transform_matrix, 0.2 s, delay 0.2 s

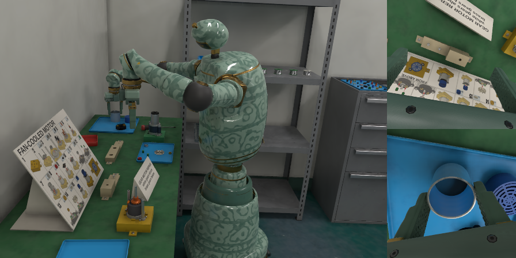R 565 -499 59, 0 0 -100, -98 -22 1, 58. L 480 287 269, 0 0 -100, 0 100 0, 110. Base. Camera 502 1510 672, -19 -92 -33, -98 18 5
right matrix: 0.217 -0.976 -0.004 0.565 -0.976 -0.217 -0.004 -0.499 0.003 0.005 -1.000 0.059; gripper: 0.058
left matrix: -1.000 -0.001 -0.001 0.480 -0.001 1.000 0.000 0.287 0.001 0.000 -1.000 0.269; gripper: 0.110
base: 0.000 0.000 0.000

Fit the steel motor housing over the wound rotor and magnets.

right matrix: 0.216 -0.976 -0.002 0.566 -0.976 -0.216 -0.004 -0.499 0.004 0.003 -1.000 0.130; gripper: 0.052
left matrix: -1.000 -0.001 0.000 0.480 -0.001 1.000 -0.001 0.287 0.000 -0.001 -1.000 0.269
